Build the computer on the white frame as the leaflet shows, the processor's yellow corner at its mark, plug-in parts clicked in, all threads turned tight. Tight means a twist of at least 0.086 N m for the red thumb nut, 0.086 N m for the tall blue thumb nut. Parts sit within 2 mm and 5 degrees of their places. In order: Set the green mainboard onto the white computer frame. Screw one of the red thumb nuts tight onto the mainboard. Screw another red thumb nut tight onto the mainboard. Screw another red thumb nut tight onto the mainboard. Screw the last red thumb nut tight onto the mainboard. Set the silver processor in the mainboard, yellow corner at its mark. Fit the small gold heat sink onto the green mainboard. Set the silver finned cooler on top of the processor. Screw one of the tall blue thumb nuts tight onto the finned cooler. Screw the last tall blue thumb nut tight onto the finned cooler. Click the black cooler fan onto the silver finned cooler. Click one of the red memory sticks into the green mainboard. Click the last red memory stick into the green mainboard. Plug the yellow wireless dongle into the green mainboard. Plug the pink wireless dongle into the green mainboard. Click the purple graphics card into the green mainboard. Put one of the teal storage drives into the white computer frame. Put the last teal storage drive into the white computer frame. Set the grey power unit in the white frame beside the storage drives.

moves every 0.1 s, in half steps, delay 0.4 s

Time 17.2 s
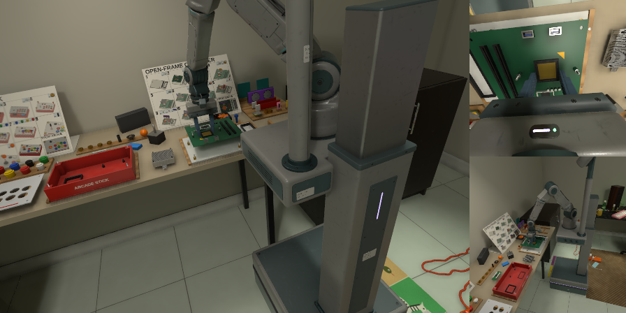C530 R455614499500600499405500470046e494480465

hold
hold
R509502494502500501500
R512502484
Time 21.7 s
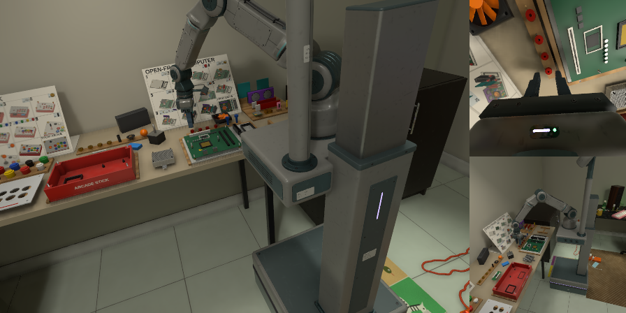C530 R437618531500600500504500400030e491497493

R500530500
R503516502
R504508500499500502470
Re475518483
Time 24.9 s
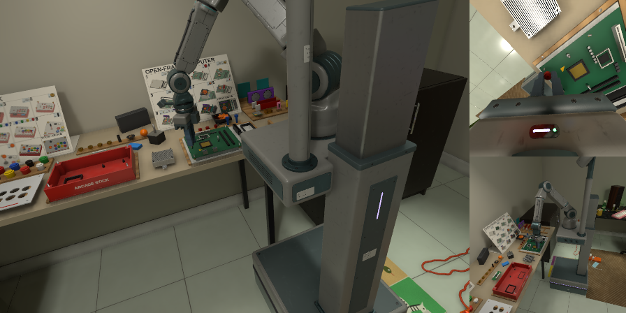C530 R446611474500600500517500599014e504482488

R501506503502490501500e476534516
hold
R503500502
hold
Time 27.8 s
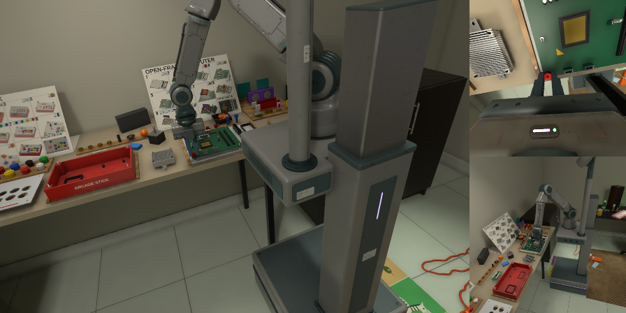C530 R446620472501600500600499509014e495484479

R499502502500614500500
R499502502500614500500
R501502503499616502500
R501502503499616502500e468520445
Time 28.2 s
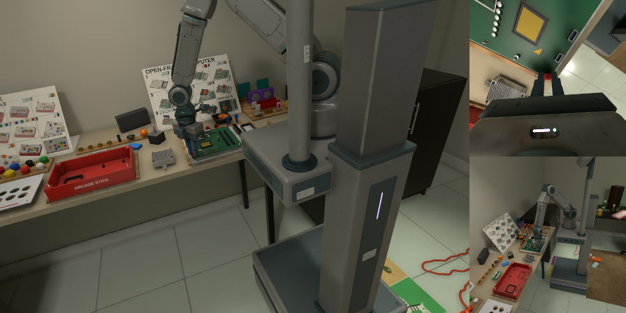C530 R446620472501600500573499432014e492483471

R501502503499616502500
R501502503500614500500
R501502503498616499500
R503502502499616502500
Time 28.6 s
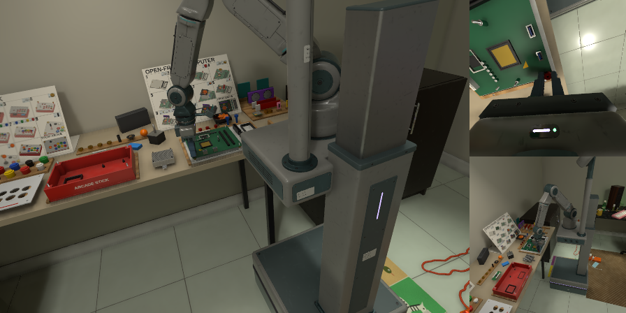C530 R446621472501600500499500400014e490483463

R503504502499616502500
R503504502500614500500
R503504502500614500500
R503504502500616500500e470536430
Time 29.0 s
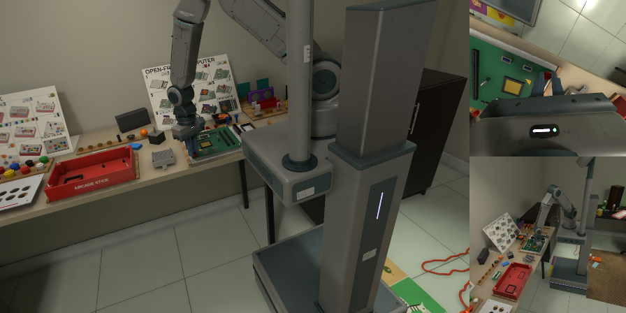C530 R446621473501600500425500433014e488483454

R504504500500616500500
R504504500500616500500
R504504500500616500500
R504504500500616500500
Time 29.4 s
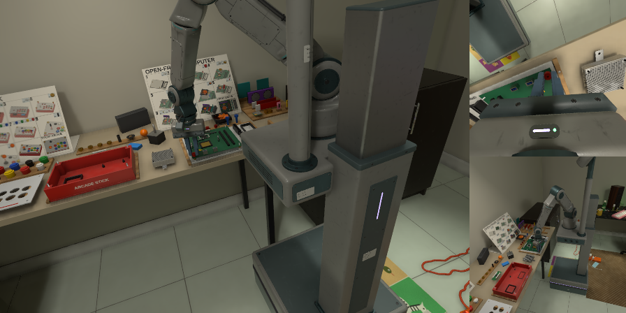C530 R446620473500600500400500510014e486485446

R504504500500616500500e474550431
R505504499500614500500
R505504499500614500500
R504504498500616500500
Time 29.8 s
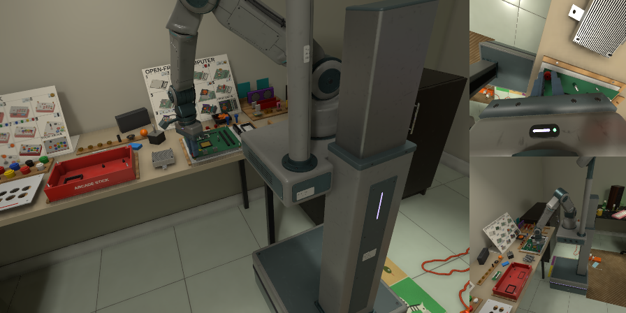C530 R446620473500600500441500581014e484488436

R504504498500616500500e477558437
R503504499498608499500
R503504499498570499500
hold
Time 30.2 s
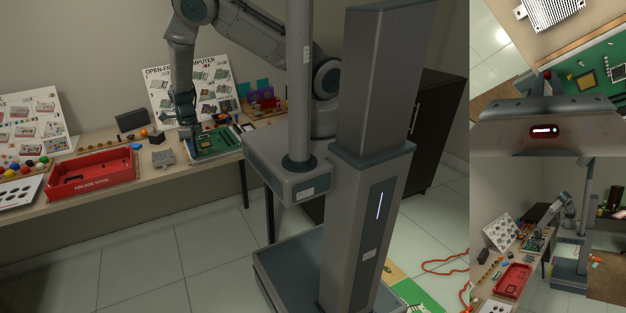C530 R446620473500600500519500598014e482493426

R503504499500504500500
hold
hold
R503504499500498500511
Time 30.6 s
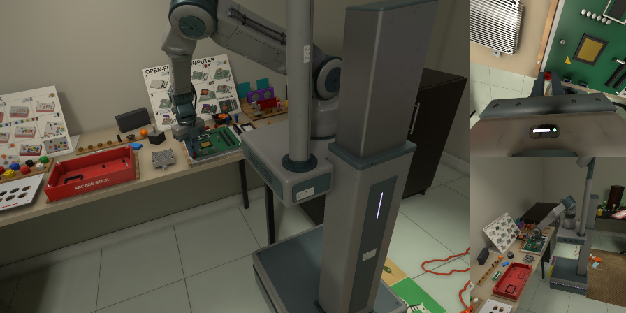C530 R446620472500600500579499562014e480498418

hold
R504504500
hold
R505502503500492500500
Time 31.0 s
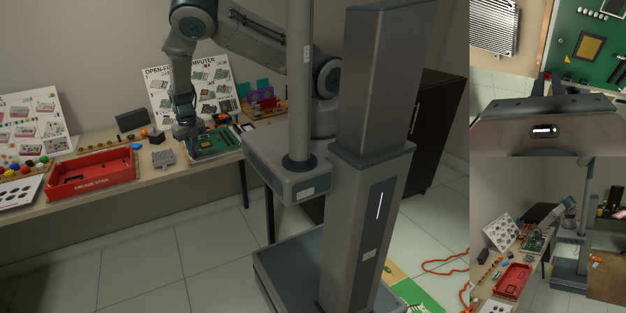C530 R446620472501600501580499560014e480499418

R502500504500456500500
R501498505500414500500
R501498505499392502500
R502500504500390500500e493498524
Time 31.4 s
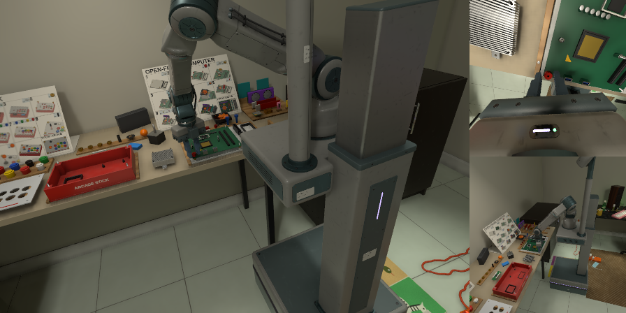C530 R446621472501600501580499560025e480499418

R503502502500390500500
R502502501500388500500
R502500504499388502500e494502525
R502500504499388502500
